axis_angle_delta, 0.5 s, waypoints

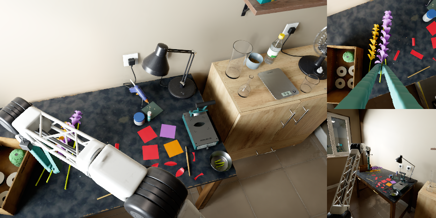R 782 679 126, 1 1 -100, -45 -89 -1, 0. Camera 223 396 1255, 54 -20 -82, -28 -96 5

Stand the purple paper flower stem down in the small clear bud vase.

position: -4.2 -12.2 15.0; rotation: 0.72 -0.70 -0.04 9.2; gripper: 0.0
